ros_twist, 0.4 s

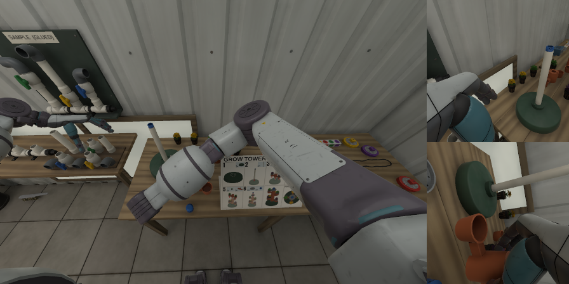R 433 111 126, 16 -64 -75, 97 24 0, 52, tips 22 21 153, 30 93 154, 5 93 154. L 614 539 282, -21 -37 -90, -87 50 0, 119, tips 22 14 152, 30 -130 154, 6 -130 154. Base. Camera 134 -3 785, 66 -2 -75, -4 -100 0

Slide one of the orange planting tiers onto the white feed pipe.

right_twist: {linear: {x: 0.042, y: 0.036, z: 0.202}, angular: {x: 0.01, y: 0.00, z: -0.09}}
right_gripper: {position: 0.037}
right_thumb: {thumb_x: 0.000, thumb_y: 0.000, thumb_z: 0.000}
right_index: {index_x: 0.000, index_y: 0.000, index_z: 0.000}
right_middle: {middle_x: 0.000, middle_y: 0.000, middle_z: 0.000}
left_twist: {linear: {x: 0.000, y: 0.000, z: 0.000}, angular: {x: 0.00, y: 0.00, z: 0.00}}
left_gripper: {position: 0.119}
left_thumb: {thumb_x: 0.000, thumb_y: 0.000, thumb_z: 0.000}
left_index: {index_x: 0.000, index_y: 0.000, index_z: 0.000}
left_middle: {middle_x: 0.000, middle_y: 0.000, middle_z: 0.000}
cmd_vel: {linear: {x: 0.000, y: 0.000}, angular: {z: 0.000}}
